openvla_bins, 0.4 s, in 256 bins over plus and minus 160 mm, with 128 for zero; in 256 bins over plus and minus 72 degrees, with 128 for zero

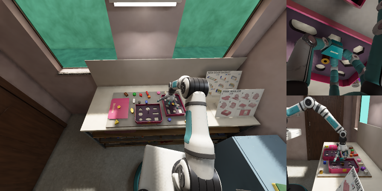R 269 78 1040, 0 66 75, 43 -68 59, 34, tips 0 -23 146, 104 -33 137, 15 21 146, -15 21 147, -108 -35 134. Base. Camera 921, 0 -65 -76

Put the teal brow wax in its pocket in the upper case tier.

128 139 141 128 128 127 30 128 128 128 128 128 128 128 128 128 128 128 128 128 128 128 128 128 128
